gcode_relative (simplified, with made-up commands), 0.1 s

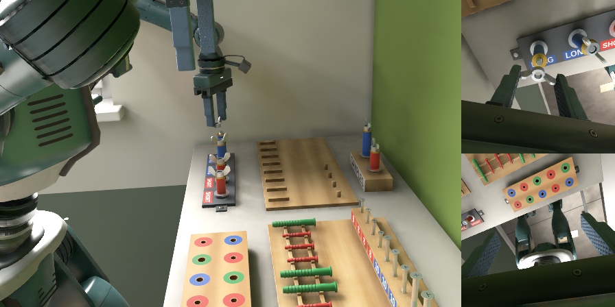R 349 -50 1229, 0 0 -100, 0 -100 0, 110. L 237 505 967, 0 0 -100, -32 -95 0, 46. Base. Camera 512 -681 1333, -19 92 -36, 98 18 -7

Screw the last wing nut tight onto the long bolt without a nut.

T2 G91 G1 X1.9 Y-0.5 Z-1.4 A0.0 B0.0 C0.0 S36.8
